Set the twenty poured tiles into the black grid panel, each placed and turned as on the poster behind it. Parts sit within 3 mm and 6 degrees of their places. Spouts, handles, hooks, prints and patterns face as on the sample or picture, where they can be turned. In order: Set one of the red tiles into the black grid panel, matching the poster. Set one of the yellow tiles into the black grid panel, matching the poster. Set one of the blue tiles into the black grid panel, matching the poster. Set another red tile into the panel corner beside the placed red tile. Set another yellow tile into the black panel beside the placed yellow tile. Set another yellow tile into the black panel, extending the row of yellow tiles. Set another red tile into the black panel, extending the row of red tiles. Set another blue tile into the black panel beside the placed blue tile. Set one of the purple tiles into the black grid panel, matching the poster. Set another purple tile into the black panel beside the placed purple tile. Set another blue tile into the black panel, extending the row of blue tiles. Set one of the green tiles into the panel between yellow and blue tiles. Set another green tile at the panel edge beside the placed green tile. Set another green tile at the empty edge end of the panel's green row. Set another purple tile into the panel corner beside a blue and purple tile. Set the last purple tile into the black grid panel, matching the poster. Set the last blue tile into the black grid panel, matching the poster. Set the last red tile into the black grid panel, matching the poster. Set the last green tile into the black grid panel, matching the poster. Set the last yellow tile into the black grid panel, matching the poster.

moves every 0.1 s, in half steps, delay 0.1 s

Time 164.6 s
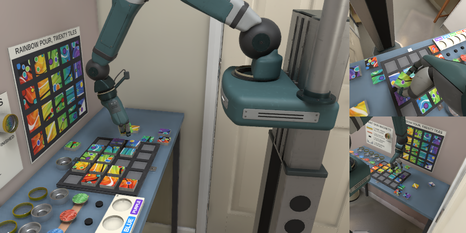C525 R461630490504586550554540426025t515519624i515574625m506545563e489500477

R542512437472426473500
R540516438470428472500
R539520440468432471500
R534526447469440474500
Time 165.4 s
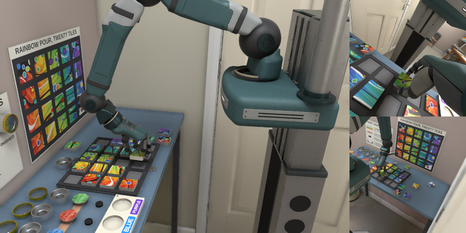C525 R475641466507598516599495489025t515519624i515574625m506545563e483513461

hold
hold
hold
hold
hold
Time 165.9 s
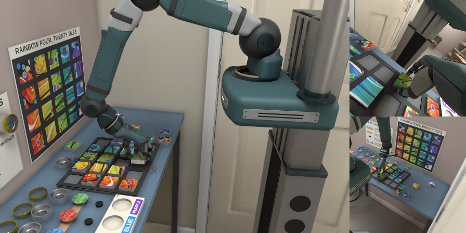C525 R475642466507599515599495490025t515519624i515574625m506545563e483513461

R501508498497498501500
R499518497496494501500
R499518497
R500514500498498499500
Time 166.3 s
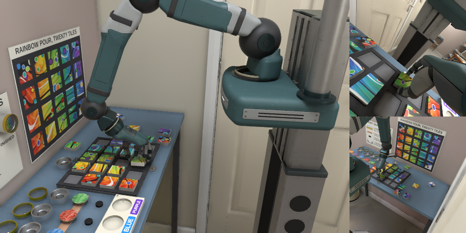C525 R475644466506599513600495493025t515519624i515574625m506545563e482515461

R499506502
R499502504
R498502506499502502500
R498502506
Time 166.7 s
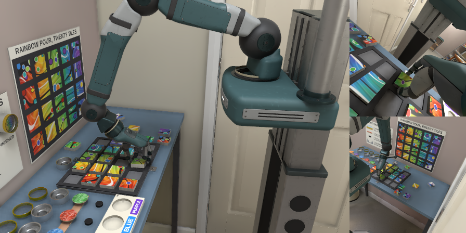C525 R474646466506599513600495493025t515519624i515574625m506545563e482516461

R499502502500502506500
R500504500500500511500
hold
R500502500499500502500
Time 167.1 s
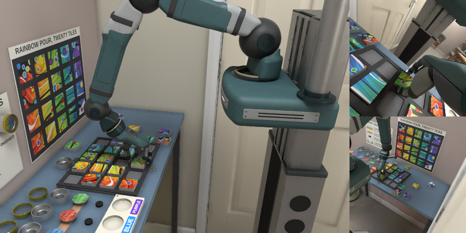C525 R474646467501599512600500492025t515520624i515575625m506545563e482515462

hold
hold
R500500500t500505499i501494499
R502498501t500501500i500500501
Rt500498500i500502500
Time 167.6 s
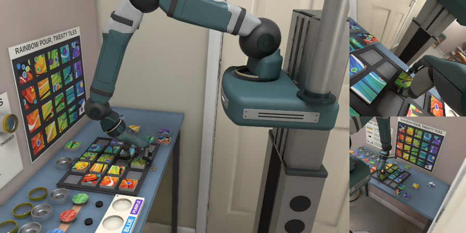C525 R474646467501599512600500492025t515519624i515575625m506545563e482515462

Rt500496500i500504500
hold
hold
R500486500m500499505
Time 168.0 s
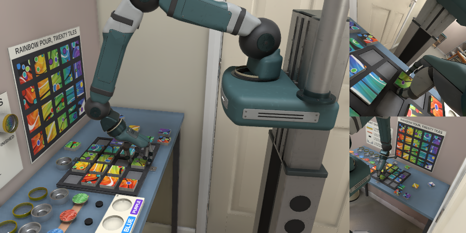C525 R475646467501599512600500492030t515516624i515578625m506545563e482514462

R502468501501502503500t500499500m500500506
R504456508505510508500m500500506
R508450520512522515500m500500506
R515454535519542524500m500499505
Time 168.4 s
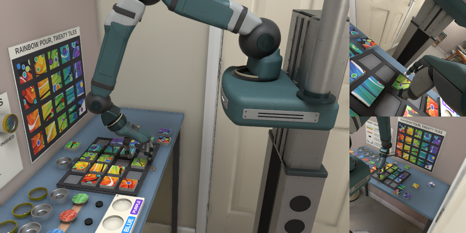C525 R475639468497599515599505487032t515515624i515579625m506544569e486505463

R520462545524558532500
R520472550525568537500
R518480551525572537500
R516486550521574535500
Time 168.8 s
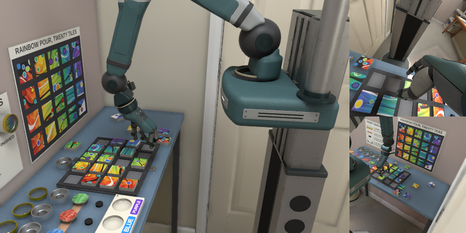C525 R478632477486593534584529454031t515515624i515579625m506543574e493494469

R514490550517574536500
R514494550515576535500
R514496550511576534500
R512498549509576535500
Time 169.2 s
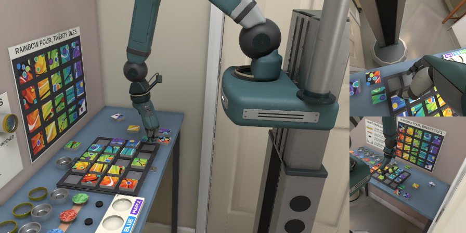C525 R481629489488583554537555425031t515515624i515579625m506543574e500486477

R511500551506578536500
R511502553504578536500
R510504555502576537500
R512506555499576538500
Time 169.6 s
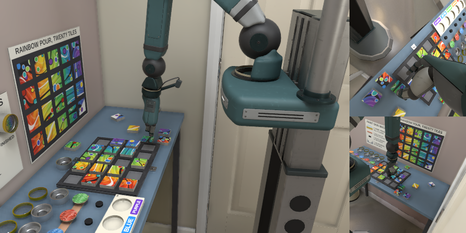C525 R485629501502578562475560424031t515515624i515579625m506543574e504483486

R514506556499574538500
R513508558496574539500
R515512559496574541500
R515518559494572545500
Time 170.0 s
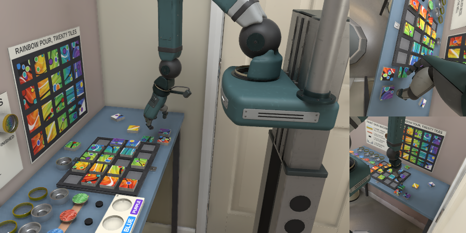C525 R488631512513581557423545454031t515515624i515579625m506543574e506486496

R516524557494568545500
R517530553493560542500
R515536546495550537500
R512542532497534526500
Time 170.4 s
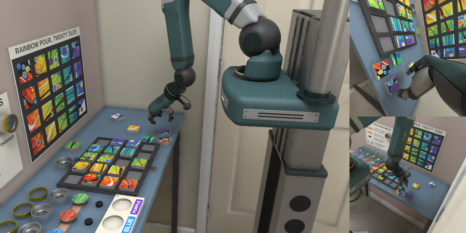C525 R491636524512588545401514499031t515515624i515579625m506543574e505496510

R508540518498520516500
R504524508
R501508503501502503500
hold
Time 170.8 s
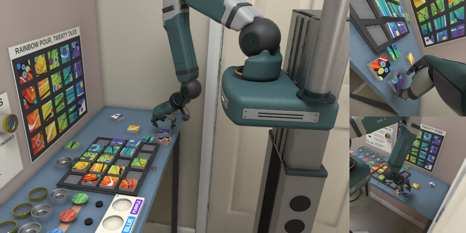C525 R492643528507591542401500516031t515515624i515579625m506543574e502508517

hold
R499512502
R500524500
R500526500
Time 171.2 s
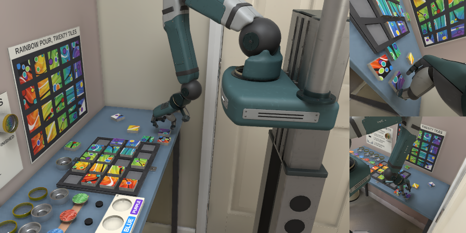C525 R492644528507590542401500517031t515515624i515579625m506543574e502509518

R500522500
hold
hold
R500500500
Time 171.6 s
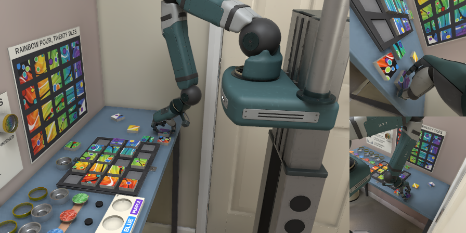C525 R492649528507590542401500517031t515515624i515579625m506543574e500514519

hold
Rt500505500i500495500
hold
Ri500495500
Rt500500501i500499500
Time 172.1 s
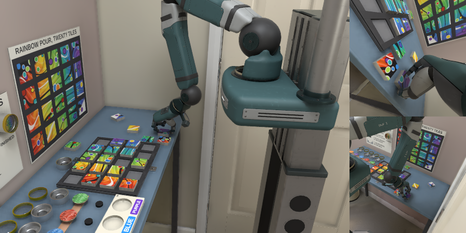C525 R492649528507590542401500517026t515518624i515576625m506543574e500514519

Rt500503500i500496500
Rt500507499i501493499m500500498
R500500500497502501500t501511498i502490498m500500497
R499500502489512502500i501490498m500500497
R499498504479524505500t501511498i501489498m500500497
R499498508469538510500m500500497
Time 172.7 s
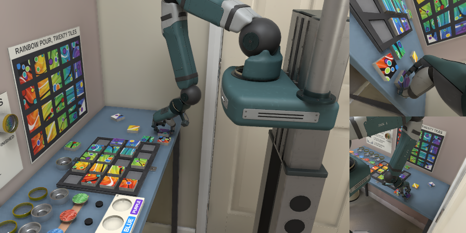C525 R492649528508592539402500520025t515519624i516574625m506543571e501513519

R499498508464548512500m500500497
R502498507464554517500m500500497
R504498508467556520500
R504500506470556523500m500500497
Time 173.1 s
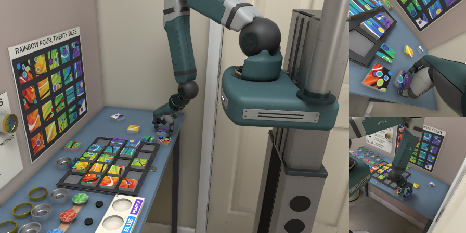C525 R492649529507599512415500552024t515519624i515574625m506543568e504509521

R507500505473556526500
R507502505476554530500
R508502503478552530500m500501498
R508502503481552536500
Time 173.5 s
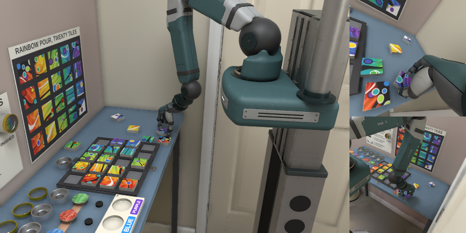C525 R493648529488599492443499582024t515519624i515574625m506544565e506511524

R508504501484548537500
R508504501488540534500
R506504500492530529500
R504502499496516516500
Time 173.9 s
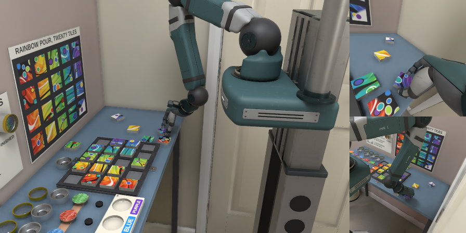C525 R493649529459591489475500597025t515519624i515574625m506545563e506518528

hold
hold
hold
Rt500505499i500495499
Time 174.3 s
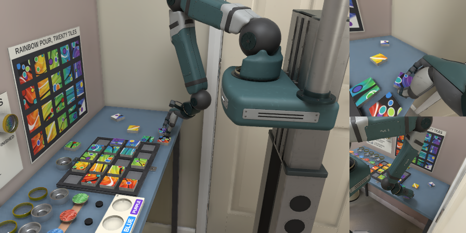C525 R493649529452587491482500598025t515519624i515574625m506545563e506521529

Rt499500500i500500501
Rt500498500i500502500
Rt500497500i500504500
hold
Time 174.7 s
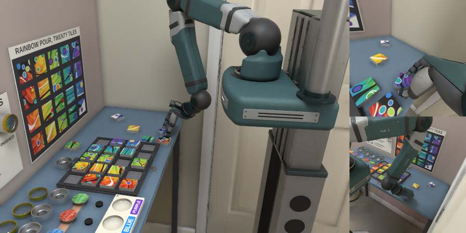C525 R493649529452588491482500598028t515517624i515576625m506545563e506521529

Rt500498500i500502500
Rt500498500m500499504
Rm500500506
R500492500i500501500m500500506
R500478500m500500506
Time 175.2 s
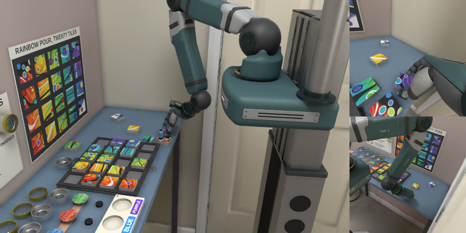C525 R493649529452588491482500598031t515515624i515578625m506544567e506521529

R498472499502494494500m500499505
R496476501505480481500
R492482499512466468500m500500502
R489486500517450459500
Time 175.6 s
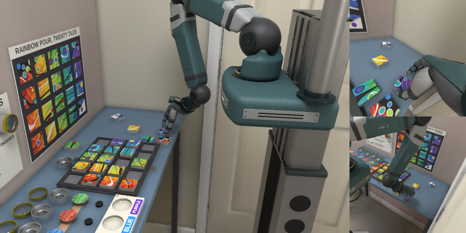C525 R493644529462592489472500596032t515514624i515579625m506543573e508510525

R490490498522440457500
R489492496525436460500
R489494494530434464500
R492498493533432467500
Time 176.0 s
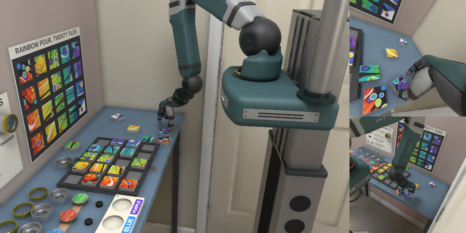C525 R492642529492600495438499578032t515514624i515579625m506544574e508503521

R495500492538432471500
R495502490542434477500
R498506489544440484500
R500508489543448488500
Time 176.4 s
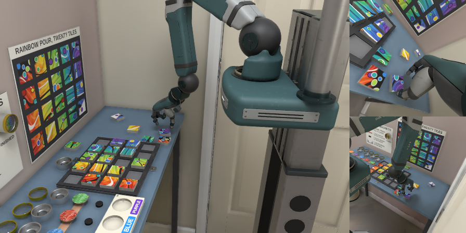C525 R492642529509597524407500537032t515514624i515579625m506544574e505503517

R501508492537460492500
R501508496529472496500
R501506496520484499500
hold
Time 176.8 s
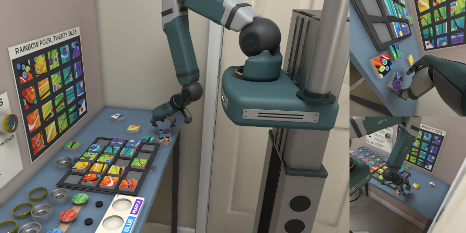C525 R492643528504586551400500507032t515514624i515579625m506544574e500511517

R500502500502498501500
R500500500500500500500
hold
R500506500t500498500i500502500
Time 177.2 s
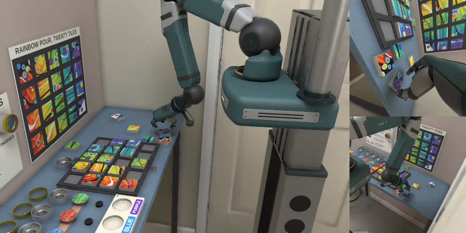C525 R492643528502584555400500504032t515514624i515579625m506544574e500512518

R500520500
R500526500
R500524500
R500516500
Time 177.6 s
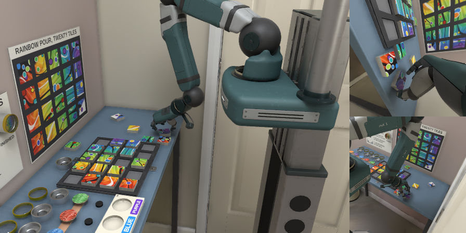C525 R492647528502584554400500504034t515513624i515581625m506544574e499516518

hold
hold
hold
Rt500506500i500495500
hold
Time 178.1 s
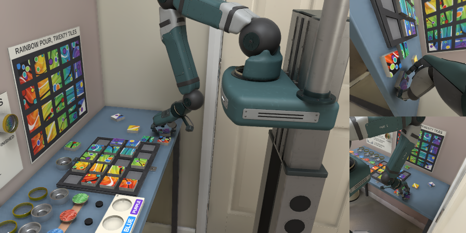C525 R492649528502584554400500504034t515513624i515581625m506544574e498519519

Ri500495500
Rt500504500i500495500
Rt500501500i500498500
Rt501505500i501495500m500500499
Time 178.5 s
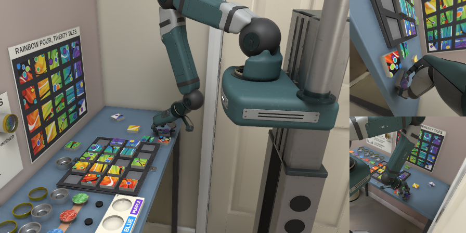C525 R492649528502584554400500504027t515517624i515576625m506544574e498519519

Rt501509499i501492499m500500497
Rt501510499i501490499
R499500502494506500500t501512498i501489498m500500497
R499498504480518501500m500500497
R498496506469530504500i501489498m500500497
R499496508461544507500m500500497
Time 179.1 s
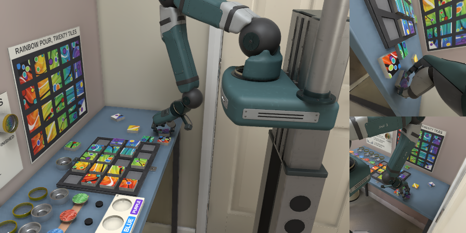C525 R492649528505587549400500510025t515519624i515575625m506544570e499516519

R498498510457552512500
R501498509458556517500m500500497
R502498507463558521500
R504500508467560522500
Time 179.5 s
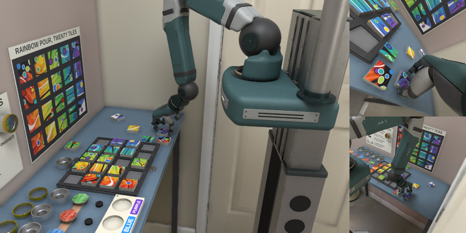C525 R492649529508598518411499545025t515519624i515575625m506544567e503509520

R504500506471554521500m500501497
R505500504478544520500
R503492503486530514500
R502476501495514507500
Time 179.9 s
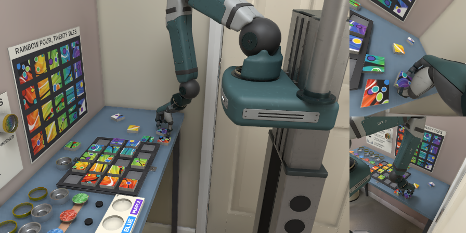C525 R492648529494600495435500576025t515519624i515575625m507544563e506509523

R494460498499500502500
R482452491501492498500
R456452480501482496500
R427458467501472496500
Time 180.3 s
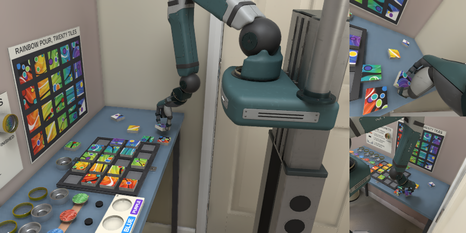C525 R490641528491599493438500578025t515519624i515575625m507545563e508501519

R407466458502466494500
R396476452502464494500
R391486448504464495500
R389494447504466495500
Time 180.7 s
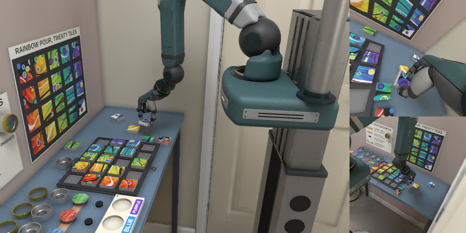C525 R470633519498600494419502559025t515519624i515575625m507545563e503493503

R390502445504468495500
R392510446504470495500
R401518449504472495500
R416526457503478497500
